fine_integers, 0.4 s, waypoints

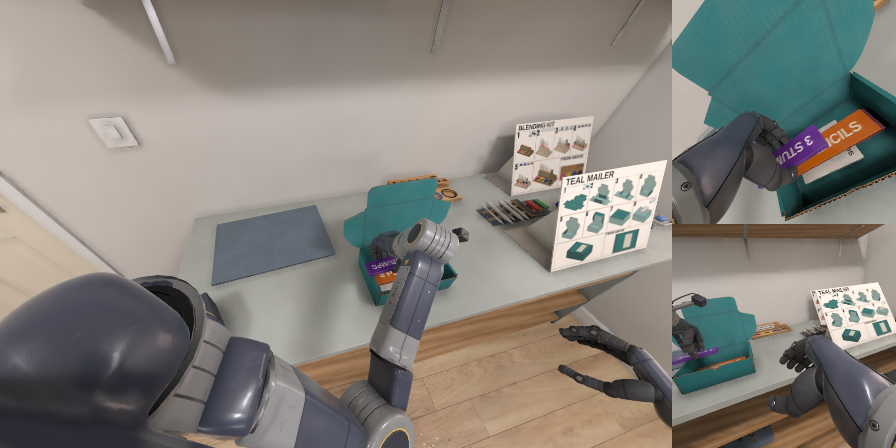R 428 -305 142, 22 77 -60, 94 0 35, 52, tips 15 13 125, 21 80 126, 4 80 126, -13 81 122, -27 83 109. L 512 64 109, -1 0 -100, -75 -66 1, 34, tips 15 -21 124, 21 -70 126, 4 -70 125, -12 -70 122, -27 -66 109. Base. Head 26 44. Camera 107 34 617, 65 32 -69, 44 -90 0
42768,-30541,14181,-16359,-19277,-11487,5161,1479,1334,12452,2134,7988,12571,384,8004,12567,-1255,8094,12162,-2712,8299,10906,51162,6371,10942,28606,-12905,-131,3447,1459,-2073,12448,2072,-7030,12554,360,-7010,12538,-1219,-7020,12173,-2715,-6563,10926,0,0,0,4552,7663

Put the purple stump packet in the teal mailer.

42768,-30548,14169,-16357,-19283,-11480,5170,1489,1388,12451,2131,7920,12574,388,7924,12567,-1253,8113,12164,-2700,8297,10907,55738,2308,10609,28549,-13054,8,1992,1400,-3879,12048,2028,-6070,12337,395,-6339,12340,-1195,-6836,12136,-2721,-6552,10927,6,3,-3,4548,7664
